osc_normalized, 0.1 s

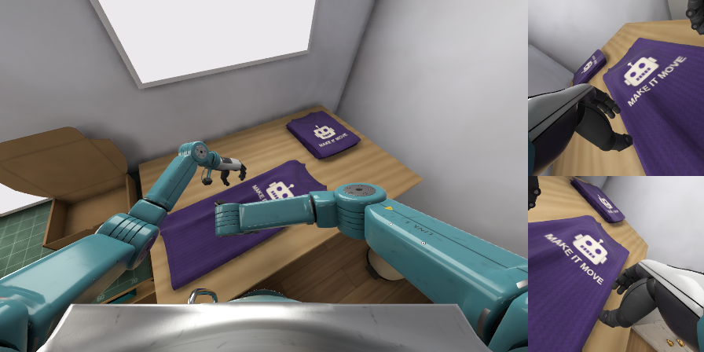R 358 -3 85, 0 0 -100, 52 -86 0, 46, tips 15 16 124, 21 77 125, 4 77 125. L 554 121 83, 0 1 -100, -52 85 1, 46, tips 15 -16 125, 21 -77 125, 4 -77 126. Base. Head 0 52. Camera 122 0 664, 62 0 -79, 0 -100 0

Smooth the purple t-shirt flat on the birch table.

[-0.004, 0.008, -0.043, -0.008, 0.002, -0.009, 0.04, 0.000, 0.000, 0.000, 0.000, 0.000, 0.000, 0.000, 0.000, 0.000, 0.002, -0.007, -0.048, 0.000, 0.000, 0.000, 0.04, 0.000, 0.000, 0.000, 0.000, 0.000, 0.000, 0.000, 0.000, 0.000, 0.000, 0.000, 0.000, 0.000, 0.000]
